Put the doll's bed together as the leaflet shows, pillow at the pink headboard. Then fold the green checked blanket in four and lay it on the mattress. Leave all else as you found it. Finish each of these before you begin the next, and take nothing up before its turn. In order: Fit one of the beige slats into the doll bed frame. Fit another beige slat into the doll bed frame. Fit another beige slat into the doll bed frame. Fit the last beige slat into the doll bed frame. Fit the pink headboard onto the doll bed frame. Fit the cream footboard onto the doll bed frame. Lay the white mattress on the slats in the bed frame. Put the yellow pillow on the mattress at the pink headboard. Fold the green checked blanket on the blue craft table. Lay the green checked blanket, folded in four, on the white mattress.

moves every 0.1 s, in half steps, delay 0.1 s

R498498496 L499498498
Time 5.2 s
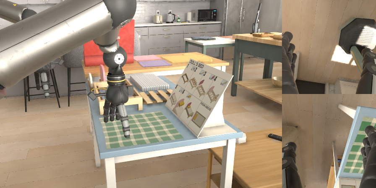C518 R475590462500600500459500591126t500425645i523574647m500574647r477574647e480493392 L388579533500600499542499409126t500576645i523426647m500426647r477426647e320474520

R497502484502494499500 Lt500496500i500504500m500504500r500504500
R497508464504484498500 L498498496t500493500i500508500m500508500r500508500
R497514443504474498500 Lt500490500i500510500m500510500r500510500
R497518427506468498500 Lt500489500i500510500m500510500r500510500
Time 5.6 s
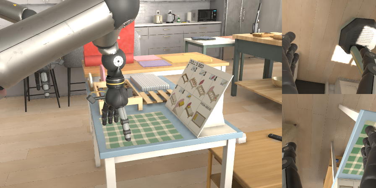C518 R474592455501600501449499586126t500425645i523574647m500574647r477574647e483493385 L388579533500600499542499409117t500569645i523434647m500434647r477434647e320474520

R496520421508464499500 Lt500491500i500510500m500510500r500510500
R498518420506464499500e517498425 Lt500493500i500510500m500510500r500510500
R496520421506464498500 Lt500494500i500511500m500511500r500511500
R496520421506464498500 Lt500494500i500511500m500511500r500511500
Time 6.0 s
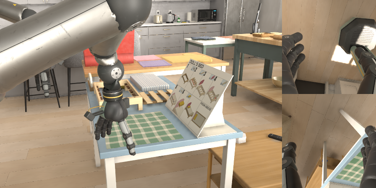C518 R474596440501600506430496571126t500425645i523574647m500574647r477574647e487493372 L388579533500600499542499409098t500560646i523445647m500445647r477445647e320474520

R495520419506464498500 Lt500493500i500511500m500511500r500511500
R497520418506464498500 Lt500492499i500511500m500511500r500511500
R498520420506464498500 Lt500491499i500511500m500511500r500511500
R498520420506464498500e498516409 Lt500491500i500512500m500512500r500512500
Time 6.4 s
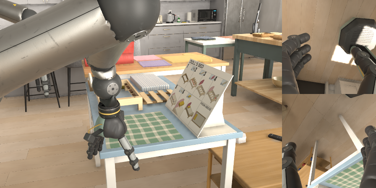C518 R473601421500599512411495546126t500425645i523574647m500574647r477574647e489496348 L388579533500600499542499409074t500551645i523460647m500460647r477460647e320474520

R495520419507464497500e490518406 Lt500490500i500511500m500511500r500511500
R496520421506464498500e488528403 Lt500490500i500505500m500505500r500505500
R496520421506462498500e483550396 Lt500490500i500504500m500504500r500504500
R498522420506462498500e476560389 Lt500490500i500503500m500503500r500503500
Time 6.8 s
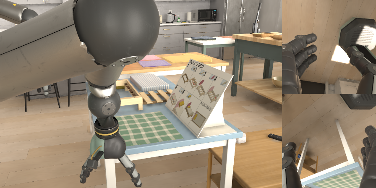C518 R472605406499599516403495523126t500425645i523574647m500574647r477574647e487500333 L387579533500600499542499409056t500542645i523469647m500469647r477469647e320474520

R498522420506464498500e465564389 Li500501500m500501500r500501500
R496520421506464498500e453562392 Lt500493499i500505499m500505499r500505499
R496520421506464498500e441562395 Lt500499500i500501500m500501500r500501500
R496520421506462498500 Lt500497500
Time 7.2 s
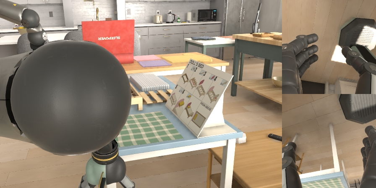C518 R471611386494598521400496491126t500425645i523574647m500574647r477574647e476517302 L388578533500600499542499409043t500533645i523473647m500473647r477473647e320474521

R497520423506464498500 Lt500492498i500502499m500502499r500502499
R497520427506466498500 Lt500497500i500499500m500499500r500499500
R496518436505470496500
R496514451503476497500
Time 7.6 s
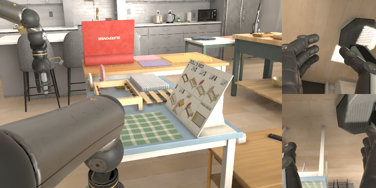C518 R471615371491597524406499466126t500425645i523574647m500574647r477574647e459526286 L388578533500600499542499409040t500530645i523472646m500472646r477472646e321474521

R499506472502486499500
R500502489
hold
hold
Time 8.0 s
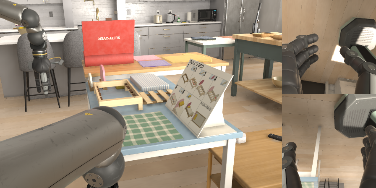C518 R471616367490597524408500460126t500425645i523574647m500574647r477574647e456528283 L388578533499600499542499409041t500530645i523471647m500471647r477471647e321474521

hold
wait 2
R497496499 L497498499
hold
L497498497
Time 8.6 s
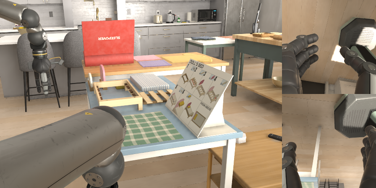C518 R470616367490597524408500460126t500425645i523574647m500574647r477574647e455528283 L388578533499600499542499409041t500530645i523471647m500471647r477471647e321474521

hold
hold
L498498501
R499492498 L498492501
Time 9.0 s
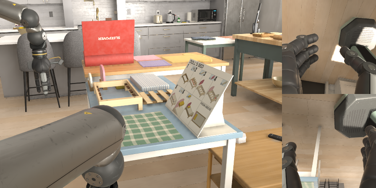C518 R470616367490597524408500461126t500425645i523574647m500574647r477574647e455528283 L387578532499600499542499409041t500530645i523471647m500471647r477471647e320474520

R499480498e503480501 L497482499e500482500
R497470499e503464503 L497468499e501468502
R500458500e503458503 L498458501e501460502
R497452499e501460502 L497452499e499458498
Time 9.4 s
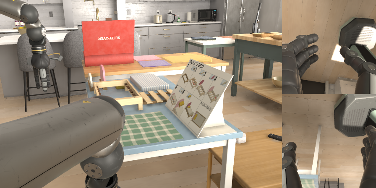C518 R470610367490597524408500461126t500425645i523574647m500574647r477574647e455522283 L387572533499600499542499409041t500530645i523471647m500471647r477471647e320468520

R497448499e500458500 L499448498e500454496
R497454499e503458501 L499454498e502458499
R500458500e503458501 L497458499e501460502
R500460500e503458501 L498460501e501458502
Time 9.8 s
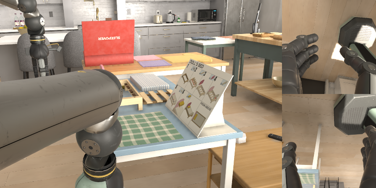C518 R470599367490597524408500461126t500425645i523574647m500574647r477574647e455512283 L387561532499600499542499409041t500530645i523471647m500471647r477471647e320458519

R499458498e503458501 L498458501e503458501
R497456499e503458501 L499458498e501458502
R497456499e503458501 L499458498e501458502
R497458499e503458501 L497458499e501460502
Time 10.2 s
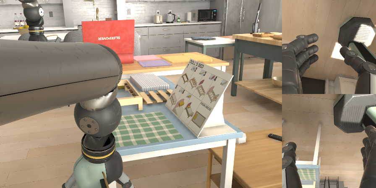C518 R470591367490597524408500461126t500425645i523574647m500574647r477574647e455505283 L387553533500600499542499409041t500530645i523471647m500471647r477471647e320451519

R500458500e503458501 L497456499e500458500
R500456500e503458501 L497456499e500458500
R497458499e503458501 L497458499e501458502
R497458499e503456501 L497458499e503458501
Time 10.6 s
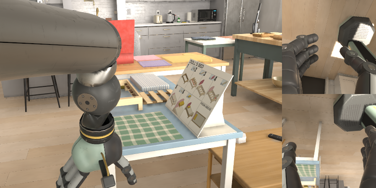C518 R471581367490597524408500461126t500425645i523574647m500574647r477574647e455494283 L387543533499600499542499409041t500530645i523471647m500471647r477471647e320440519

R497458499e503458501 L499458498e503460501
R499462498e503460501 L500462500e502462504
R497474499e503462503 L497474499e504466509
R497486499 L497488499
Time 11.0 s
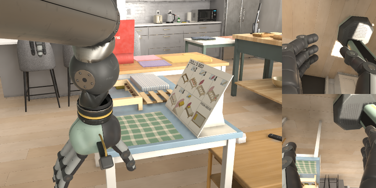C518 R470573367490597524408500461126t500425645i523574647m500574647r477574647e455487283 L387536533500600499542499409041t500530645i523471647m500471647r477471647e320433520

hold
hold
hold
hold
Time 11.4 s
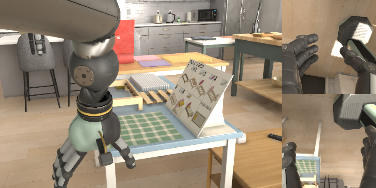C518 R470573367490597524408500461126t500425645i523574647m500574647r477574647e455484283 L387535533499600499542499409041t500530645i523471647m500471647r477471647e320431520

hold
R500498500 B501503500
B503509499
B505518498
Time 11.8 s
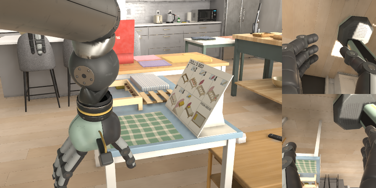C518 R470573367490597524408500461126t500425645i523574647m500574647r477574647e455484284 L387535533499600499542500409041t500530645i523471647m500471647r477471647e320431521

B508528496
B511536495
B513544495
B514550494
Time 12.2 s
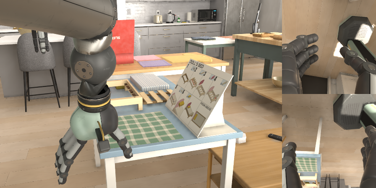C518 R468573380490597524408500462126t500425645i523574647m500574647r477574647e453484294 L387535546499600499540500409041t500530645i523471647m500471647r477471647e320431533

B516556493
B518560493
B519563493
B519565492
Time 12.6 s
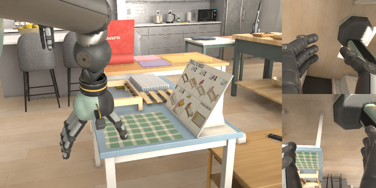C518 R464573404490597524407500464126t500425645i523574647m500574647r477574647e447484317 L386535572499600499539500408041t500530645i523471647m500471647r477471647e319431558

B519566492
B519565492
B518562492
B517558493
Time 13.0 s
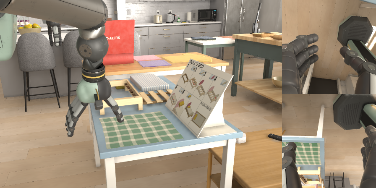C518 R459572435491597524406500466126t500425645i523574647m500574647r477574647e439484351 L386535605499600499536499407041t500530645i523471647m500471647r477471647e319431596

B516554494
B514547494
B512541495
B510533496
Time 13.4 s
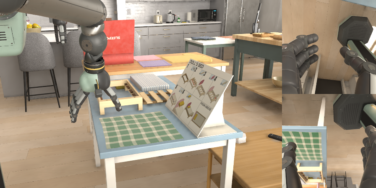C518 R457572455492597524405500468126t500425645i523574647m500574647r477574647e435484372 L387535627499600499534499406041t500530645i523471647m500471647r477471647e319431619

B507525497
B504515498
B502507499
B504505499
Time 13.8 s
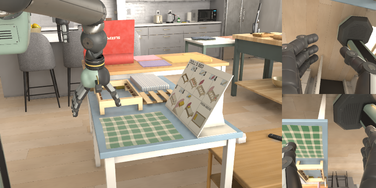C518 R456572463492597524405500468126t500425645i523574647m500574647r477574647e434484379 L387535635499600499534499406041t500530645i523471647m500471647r477471647e319431627

B509509499
B515517498
B522525497
B529532495
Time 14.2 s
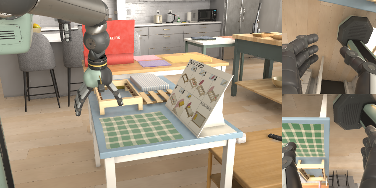C518 R458573467492596525405500469126t500425645i523574647m500574647r477574647e436484384 L390534639500600500533500406041t500530645i523471647m500471647r477471647e322431632

R500498509 B533538495
B537543494
B541546494
B543547493
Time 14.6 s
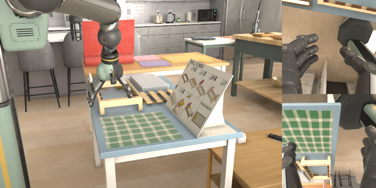C518 R466573488492597525404500471126t500425645i523574647m500574647r477574647e442484403 L401535661499600499532499405041t500530645i523471647m500471647r477471647e332431653

B544549493
B545550493
B544550493
B542547493
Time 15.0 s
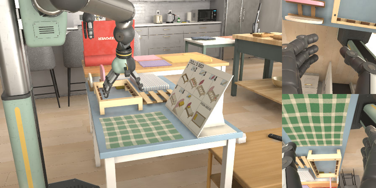C518 R477573512493597525404500473126t500425645i523574647m500574647r477574647e450484428 L416535687499600499530499405041t500530645i523471647m500471647r477471647e346431680

B538544494
B535540495
B530534495
B525527496
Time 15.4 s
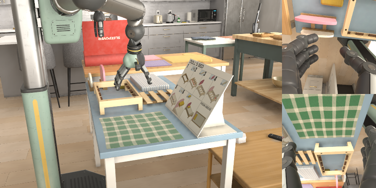C518 R486572534493597525403500474126t500425645i523574647m500574647r477574647e458484450 L428535710499600499528499404041t500530645i523471647m500471647r477471647e359431704

B518520497
B511513498
B505506499
hold
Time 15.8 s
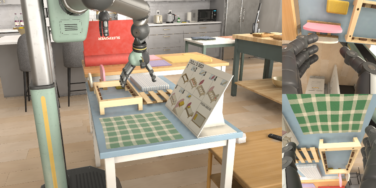C518 R491573543493597525403500475126t500425645i523574647m500574647r477574647e462485461 L434535719499600499527499404041t500530645i523471647m500471647r477471647e365431716

hold
hold
hold
hold
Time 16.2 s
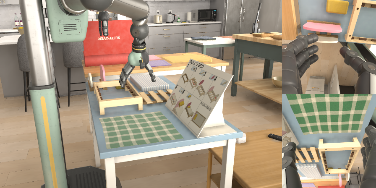C518 R491573542493597525403500475126t500425645i523574647m500574647r477574647e463484461 L434535718499600499527499404041t500530645i523471647m500471647r477471647e366431717

hold
hold
hold
hold
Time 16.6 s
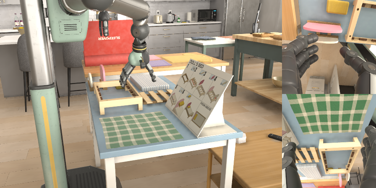C518 R491573542493597525403500475126t500425645i523574647m500574647r477574647e463484462 L434535719499600499527499404041t500530645i523471647m500471647r477471647e366431717

hold
L500500500
L501502502499498498500
L503504501497494497500
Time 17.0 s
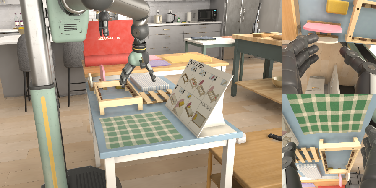C518 R491573542493597525403500475126t500425645i523574647m500574647r477574647e463484462 L434535718499600499527499404041t500530645i523471647m500471647r477471647e366431717

L505506502494490496500
L510508502493488494500e495526518
L515512504491486493500e495534524
L518516505489482494500e496538526
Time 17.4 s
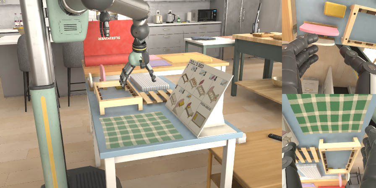C518 R491573542493597525403500475126t500425645i523574647m500574647r477574647e463484462 L437537719504600493536492407041t500530645i523471647m500471647r477471647e365436720

L519520505487478495500e495542528
L521524504486476493500e497548528
L525528502483476492500e498552529
L529532501482474493500e503560531
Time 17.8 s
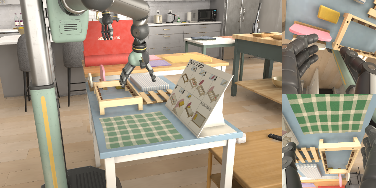C518 R491573542493597525403500475126t500425645i523574647m500574647r477574647e463484462 L442542720509598485549482415041t500530645i523471647m500471647r477471647e364443725

L532536499481472495500e508566534
L536540497477470497500e512568532
L541544493475470498500e518574531
L543550488476470500500e522580530
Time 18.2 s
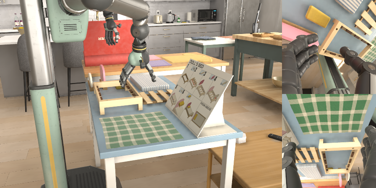C518 R491573542493597525403500475126t500425645i523574647m500574647r477574647e463484462 L450550719517594471565468432041t500530645i523471647m500471647r477471647e365457732

L546554480476470504500e532584530
L550556474475472507500e540582526
L554560468473474507500
L557562460472474512500
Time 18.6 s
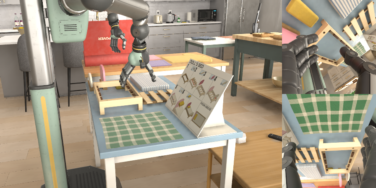C518 R491573542493597525403500475126t500425645i523574647m500574647r477574647e463485461 L461563714521588457580459455041t500530645i523471647m500471647r477471647e372475738

L559562455474476516500e565580513
L559564446477478517500e576572509
L565560439479480518500e583570501
L561562430481482521500e589570494
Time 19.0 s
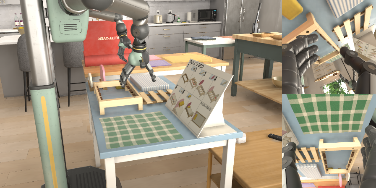C518 R491573542493597525403500475126t500425645i523574647m500574647r477574647e463484461 L475577703519581444590463478041t500530645i523471647m500471647r477471647e387493741

L561560425484486524500e597562486
L561554424489488524500e599548481
L559550420493490525500e602540473
L556548419496490526500e603534466
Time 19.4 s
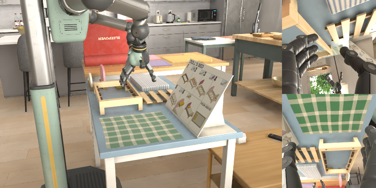C518 R491573542493597525403500475126t500425645i523574647m500574647r477574647e463484461 L488590687510577437597480491041t500530645i523471647m500471647r477471647e408506738

L554544420500492524500e607528460
L551538426506494524500e605516455
L548532429510494522500e607508449
L547528432513494520500e600502444
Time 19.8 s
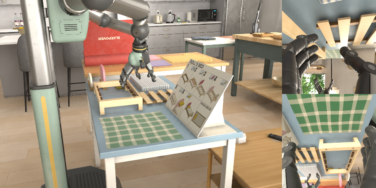C518 R491573542493597525403500475126t500425645i523574647m500574647r477574647e463484461 L501600668497579439600501497041t500530645i523471647m500471647r477471647e436512727

L546524441517496519500e595494437
L545518448518496516500e591486434
L545514454521494513500e584480433
L545508463524494509500e577478432
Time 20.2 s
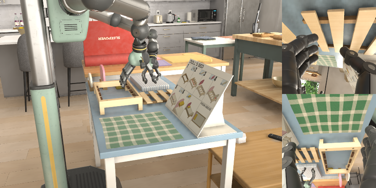C518 R491573542493597525403500475126t500425645i523574647m500574647r477574647e463484461 L512605656488586450599514502041t500530645i523471647m500471647r477471647e456510713

L546502469525494507500e572474429
L546498476526494504500e565470428
L548492479527494501500e558468427
L547486484526494500500e547472427
